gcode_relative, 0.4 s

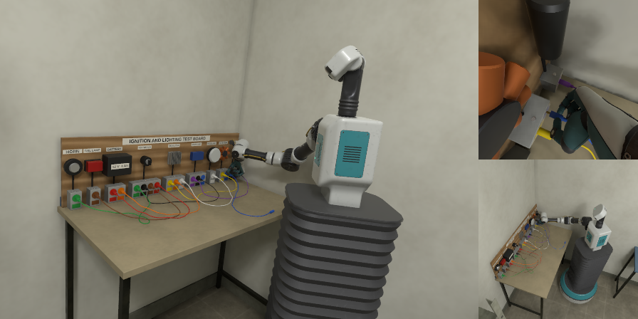R 422 -685 40, 55 7 -83, -58 -68 -44, 1, tips 18 35 106, 19 57 107, 7 45 63, -10 43 56, -22 42 51. Base. Camera 330 1083 555, 2 -97 -22, -99 -5 12

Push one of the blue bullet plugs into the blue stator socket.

G91 G1 X2.7 Y-2.8 Z0.8 A0.2 B0.1 C-0.7 S0.0
M100 (thumb) 0.5 1.4 -1.2
M100 (index) 0.9 -1.2 -0.3
M100 (ring) -0.9 -0.1 -0.3
